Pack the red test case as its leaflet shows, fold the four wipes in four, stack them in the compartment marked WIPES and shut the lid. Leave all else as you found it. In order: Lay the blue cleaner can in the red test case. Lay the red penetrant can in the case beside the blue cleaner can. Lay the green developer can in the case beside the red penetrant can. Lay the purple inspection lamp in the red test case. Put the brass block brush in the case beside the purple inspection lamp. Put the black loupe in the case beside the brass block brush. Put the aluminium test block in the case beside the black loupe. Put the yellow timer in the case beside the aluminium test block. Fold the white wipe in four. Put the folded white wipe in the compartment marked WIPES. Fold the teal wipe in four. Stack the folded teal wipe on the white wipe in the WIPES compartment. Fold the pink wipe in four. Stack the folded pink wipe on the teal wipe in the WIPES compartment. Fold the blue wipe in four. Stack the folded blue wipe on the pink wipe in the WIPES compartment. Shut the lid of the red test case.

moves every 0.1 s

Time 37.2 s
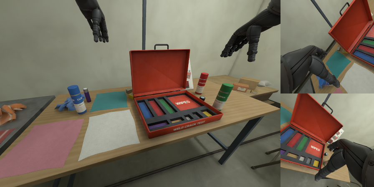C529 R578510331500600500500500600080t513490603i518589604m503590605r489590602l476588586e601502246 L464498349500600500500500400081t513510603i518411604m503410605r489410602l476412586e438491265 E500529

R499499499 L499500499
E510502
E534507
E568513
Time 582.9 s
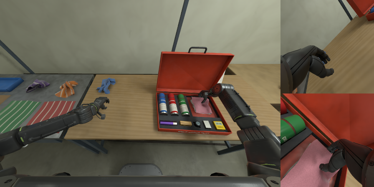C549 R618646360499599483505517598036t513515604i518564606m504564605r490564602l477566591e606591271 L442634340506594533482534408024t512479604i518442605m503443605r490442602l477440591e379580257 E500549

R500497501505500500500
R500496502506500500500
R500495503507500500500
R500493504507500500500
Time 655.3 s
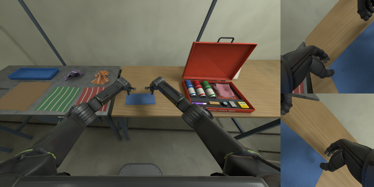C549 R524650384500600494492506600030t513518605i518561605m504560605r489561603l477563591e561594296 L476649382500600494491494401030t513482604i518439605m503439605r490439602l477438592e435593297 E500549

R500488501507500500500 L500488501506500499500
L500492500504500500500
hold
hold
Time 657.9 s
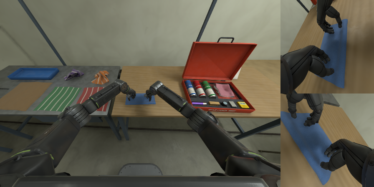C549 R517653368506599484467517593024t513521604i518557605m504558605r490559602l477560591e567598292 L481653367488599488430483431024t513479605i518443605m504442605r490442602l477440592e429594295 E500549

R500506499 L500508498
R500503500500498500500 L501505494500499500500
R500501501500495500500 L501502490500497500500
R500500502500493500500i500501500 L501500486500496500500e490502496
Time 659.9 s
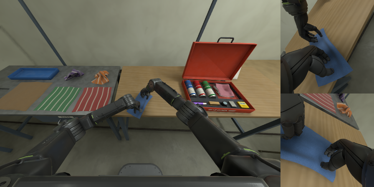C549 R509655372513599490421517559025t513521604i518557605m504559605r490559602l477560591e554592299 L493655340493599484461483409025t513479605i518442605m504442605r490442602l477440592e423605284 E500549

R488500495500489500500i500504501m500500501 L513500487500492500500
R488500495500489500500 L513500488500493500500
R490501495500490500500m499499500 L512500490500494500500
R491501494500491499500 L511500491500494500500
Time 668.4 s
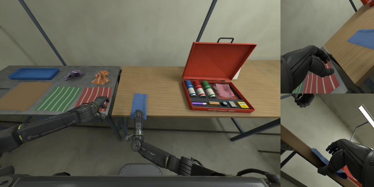C549 R494658334501542591501409542056t513505604i517574606m503574605r490574603l477575592e553627250 L443632340506594533483534407025t513479605i517442605m504442605r490442602l477440592e379578258 E500549

R501489499
R501489499
R501490499
R501491498
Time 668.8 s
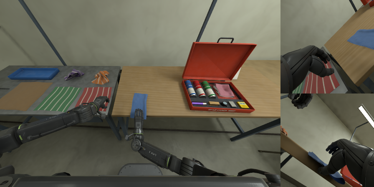C549 R494654334501542591501409542056t513505604i517574606m503574605r490574603l477575592e554627250 L443632340506594533483534407025t513479605i517442605m504442605r490442602l477440592e379578258 E500549

R501491498
R501492498
R500493498t500504500i500499500m500497500r500498500l500498500
R500496498t500506500i500497500m500495500r500496500l500495500
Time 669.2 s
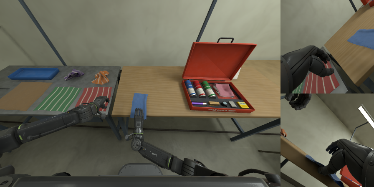C549 R494652333501542591501409542055t513505604i517574606m503573605r490574603l477575592e555628249 L443632340506594533483534407025t513479605i517442605m504442605r490442602l477440592e379578258 E500549

R500499498t500506500m500495500
R501502497t500505500i500497500m500495500r500496500l499496500
R501503497t500504500i500496500m500495500r500495500l500495500
R501503497t500504500m500495500l500495500
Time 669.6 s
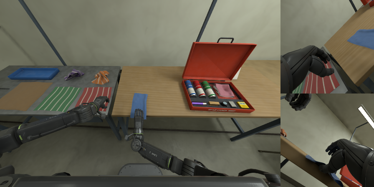C549 R494652333501542591501409542043t513512604i517570606m503567605r490568603l477568592e555628249 L443632340506594533483534407025t513479605i517442605m504442605r490442602l477440592e379578258 E500549

R501503497t500504500i500496500m500495500r500495500l500495500
R501503497t500504500i500495500m500495500r500495500l500495500
R501503498t500504500i500495500m500495500r500494500l500495500
R501503498t500504500i500494500m500494500r500494499l500495500
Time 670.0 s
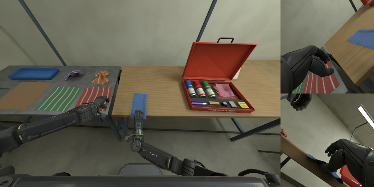C549 R494653332501542591501409542033t513517604i517564606m503560605r490562603l477562592e555628248 L443632340506594533483534407025t513479605i517442605m504442605r490442602l477440592e379578258 E500549

R501503498t500504500i500494500m500494500r500494499l500495500
R501503497t500504500i500494500m500494500r500495500l500495500
R500503497t500504500i500493500m500494500r500496500l500495500
R500504497t500504500i500493500m500494500r500496500l500495500
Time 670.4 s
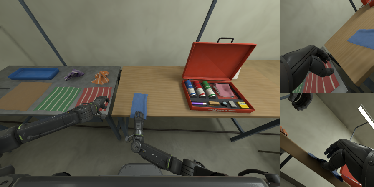C549 R494654332501542591501409542021t513521604i517556606m503553606r490555602l477555592e555628248 L443632340506594533483534407025t513479605i517442605m504442605r490442602l477440592e379578258 E500549

R501504498t500504500i500493500m500494500r500495500l500495500
R501503498t500504500i500493500m500494500r500495500l500495500
R501503498t500504500i500493499m500494499r500495500l500495500
R501503497t500505500i500493499m500494499r500495500l500495500
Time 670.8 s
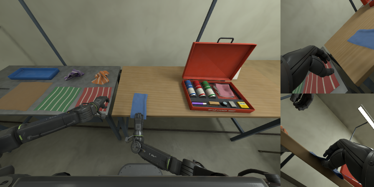C549 R494656331501542591501409542008t513526604i517548606m503545605r490549602l477549592e554628248 L443632340506594533483534407025t513479605i517442605m504442605r490442602l477440592e379578258 E500549

R501503497t499505500i500494500m500494500r500495500l500495500
R501503497t499505500i500495500m500495500r500495500l500495500
R501503498t500505500i500495499r500495500l500494500
R501502498t500507499i500495498m501497499r500495500
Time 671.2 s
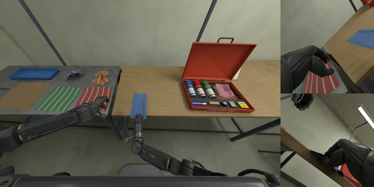C549 R494657330501542591501409542001t512528605i518542606m502541606r490543602l476543592e554628248 L443632340506594533483534407025t513479605i517442605m504442605r490442602l477440592e379578258 E500549

Rt500507499m501497499r500495500
Rt501509498m501495498
Rt501513496i499493498m501494497
Rt501514495i499492497m501493497
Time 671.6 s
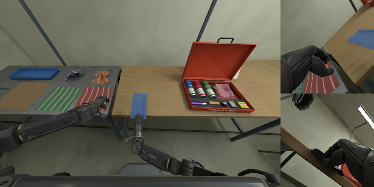C549 R494657330501542591501409542000t513530606i518542605m503542607r490540603l476540592e554628248 L443632340506594533483534407025t513479605i517442605m504442605r490442602l477440592e379578258 E500549

Rt501514495
hold
hold
R501499500
R501496500
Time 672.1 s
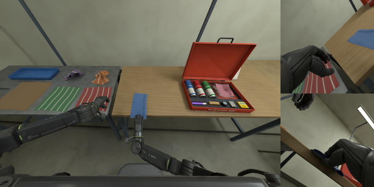C549 R494657330501542591501409542000t513530605i518542605m504542607r490540603l476540592e554628248 L443632340506594533483534407025t513479605i517442605m504442605r490442602l477440592e379578258 E500549

R501492500499500500500
R501489501497500500500
R501485503494500500500
R501481506491500500500
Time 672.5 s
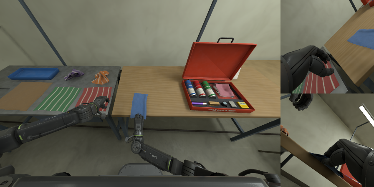C549 R494654331501545589500411545000t513530605i518542605m504541607r490539602l476540592e556628247 L443632340506594533483534407025t513479605i517442605m504442605r490442602l477440592e379578258 E500549

R502478509488501500500
R502476511485501501500
R502476513484501501500
R502475514483501501500
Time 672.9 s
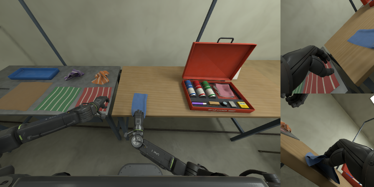C549 R494648334502558581501419558000t513530605i518542605m504541607r490539602l476540592e557628245 L443632340506594533483534407025t513479605i517442605m504442605r490442602l477440592e379578258 E500549

R502477516483501501500
R502478518482501501500
R502480520483501501500
R503482522483501501500
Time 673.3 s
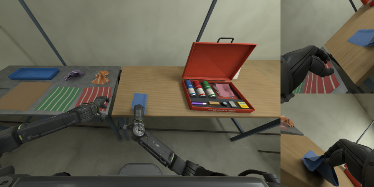C549 R495641340502573568503432573000t513530605i518542605m504541607r490539602l476540592e554628247 L443632340506594533483534407025t513479605i517442605m504442605r490442602l477440592e379578258 E500549

R503484523483501501500
R502485523483501501500
R502485523483501501500
R503486524483501500500
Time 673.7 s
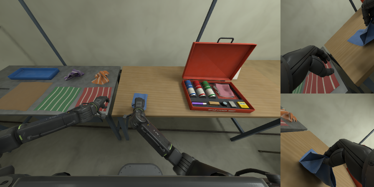C549 R495637347502585552505447585000t513531605i518542606m504541607r490539602l476540592e549626254 L443632340506594533483534407025t513479605i517442605m504442605r490442602l477440592e379578258 E500549

R503487524483501501500e486488535
R503490524483501501500e491485539
R502495523483501501500e496482541
R503500524484502501500e499479542
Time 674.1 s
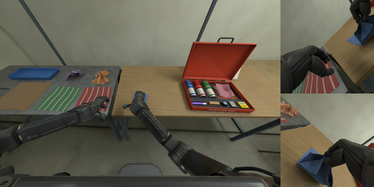C549 R496634355502594535506465593000t513531605i518543606m504542607r490539602l476540592e546622266 L443632340506594533483534407025t513479605i517442605m504442605r490442602l477440592e379578258 E500549

R503505523484502501500e501477540
R503507524484502501500e501476539
R503509524484502502500e500474537
R504510524484502502500e499472536
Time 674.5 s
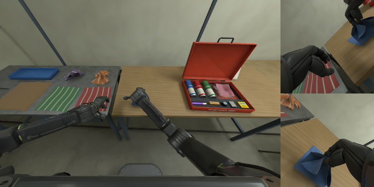C549 R496636361502598519508480598000t513531605i518543606m504542607r490539602l476540592e546614278 L443632340506594533483534407025t513479605i517442605m504442605r490442602l477440592e379578258 E500549

R504512524485501502500e498471534
R504512523486501502500e496470532
R503514521487501502500e494470529
R503515519487501502500e491469527
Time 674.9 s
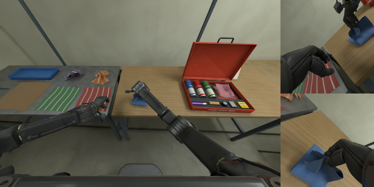C549 R497641370500600500510500599000t513531605i518543606m504542607r490539602l476540592e545605289 L443632340506594533483534407025t513479605i517442605m504442605r490442602l477440592e379578258 E500549

R503517519488501501500e487468525
R503518518489502501500e482466523
R503518517490502501500e477464521
R502517515491501502500e470461518
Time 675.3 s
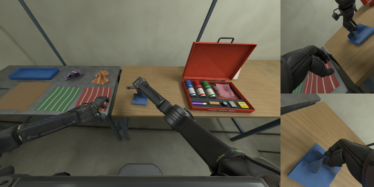C549 R497647376499599486512514598000t513531605i518543606m504542607r490539602l476540592e540594296 L443632340506594533483534407025t513479605i517442605m504442605r490442602l477440592e379578258 E500549

R503514513493501502500e463459515
R504510509495501501500e460459509
Re469469505
R503502499
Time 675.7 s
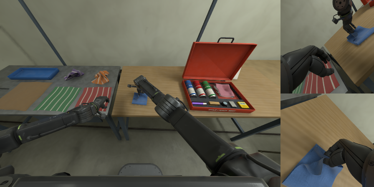C549 R498651379497598479512521597000t513531605i518543606m504542607r490539602l476540592e529582300 L443632339506594533483534407025t513479605i517442605m504442605r490442602l477440592e379578258 E500549

hold
hold
hold
hold
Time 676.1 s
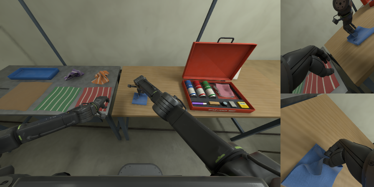C549 R498652380497598479512521597000t513531605i518543606m504542607r490539602l476540592e527580300 L443632339506594533483534407025t513479605i517442605m504442605r490442602l477440592e379578258 E500549

hold
Rt501512496
Rt500506498i499498499m499501498r499506501l498505501
Rt500493499i500513501m499513499r499515501l498517501
Rt500485500i500519500m500519499r499522500l500523500
Rt500483500i500518499m501514499r500515499l501517499
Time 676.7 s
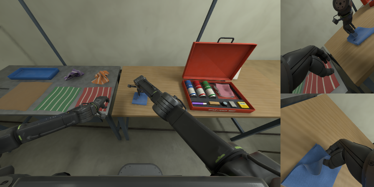C549 R498652380497598479512521597014t513526604i518553606m503553606r489552603l474555593e527580300 L443632339506594533483534407025t513479605i517442605m504442605r490442602l477440592e379578258 E500549

Rt500489500m501511499r501508499
Rr501506499l502505499
Rt500499500
Rr500503500l501502500
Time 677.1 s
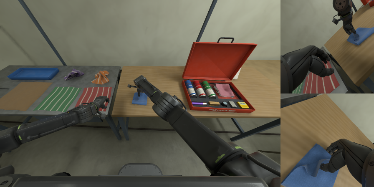C549 R498652380497598479512521597036t513515604i518563605m504563605r490563602l477565592e527580300 L443632339506594533483534407025t513479605i517442605m504442605r490442602l477440592e379578258 E500549

hold
R502498498
R502498499502499500500
R501497499505498500500
R502497498508497499500e533524499
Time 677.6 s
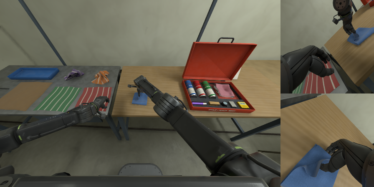C549 R498652380498598481512519597036t513515604i518563605m504564605r490564602l477566592e530582300 L443632339506594533483534407025t513479605i517442605m504442605r490442602l477440592e379578258 E500549

R502497497510495499500
R501498496512494499500e535516500
R499499496513494500500e531512500
R497498497512495500500
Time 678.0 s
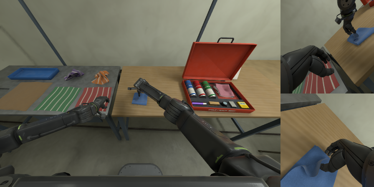C549 R498651380500600492507508599036t513515604i518563605m504564605r490564602l477566592e541589300 L443632339506594533483534407025t513479605i517442605m504442605r490442602l477440592e379578258 E500549

R496498499510495500500
R494498501509495500500
R493498502510494500500
R491498504511494501500
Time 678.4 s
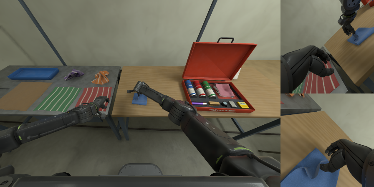C549 R496651381500600505500495600036t513515604i518563605m504564605r490564602l477566592e545591299 L443632340506594533483534407025t513479605i517442605m504442605r490442602l477440592e379578258 E500549

R491498504511494501500
R490498505510495501500
R490498506509495501500
R489499506509495501500
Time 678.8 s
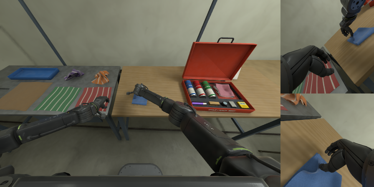C549 R492650384499599517494483598036t513515604i518563605m504564605r490564602l477566592e544592298 L443632340506594533483534407025t513479605i517442605m504442605r490442602l477440592e379578258 E500549

R489499507509495501500e490497500
R490499507510495501500e490496501
R490497508510495501500e489494502
R491496508509495501500
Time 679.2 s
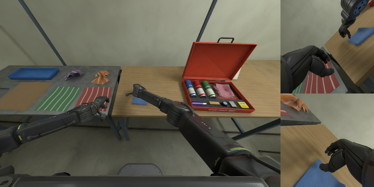C549 R489650387497596527489473596036t513515604i518563605m504564605r490564602l477566592e542591299 L443632340506594533483534407025t513479605i517442605m504442605r490442602l477440592e379578258 E500549

R491496508508496501500
R493494506507497501500
R495491505
R499487502501500500500e500492505
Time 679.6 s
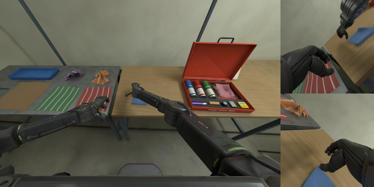C549 R486648390495594534485465593036t513515604i518563605m504564605r490564602l477566592e539590299 L443632340506594533483534407025t513479605i517442605m504442605r490442602l477440592e379578258 E500549

R502484500498501500500e505489507
R504484498496502500500e508489508
R505486497496502500500
hold
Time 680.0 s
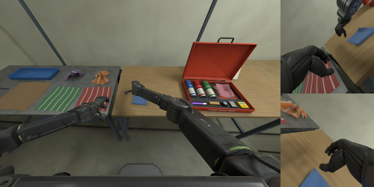C549 R486644390495594532487467594036t513515604i518563605m504564605r490564602l477566592e541587301 L443632340506594533483534407025t513479605i517442605m504442605r490442602l477440592e379578258 E500549

hold
hold
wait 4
R502498499
hold
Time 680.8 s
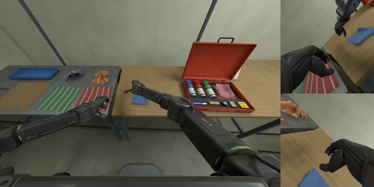C549 R486643389495595531487469594036t513515604i518563605m504564605r490564602l477566592e542587301 L443632340506594533483534407025t513479605i517442605m504442605r490442602l477440592e379578258 E500549

hold
hold
R505500495497502500500
R509502490494504499500
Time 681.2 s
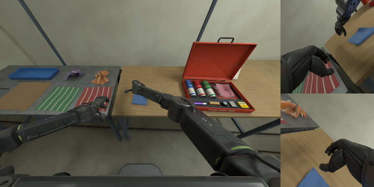C549 R487643389496595529488470595036t513515604i518563605m504564605r490564602l477566592e543587301 L443632339506594533483534407025t513479605i517442605m504442605r490442602l477440592e379578258 E500549

R515503485491506499500
R518505481488508499500
R521505479486509500500
R521506478486510500500
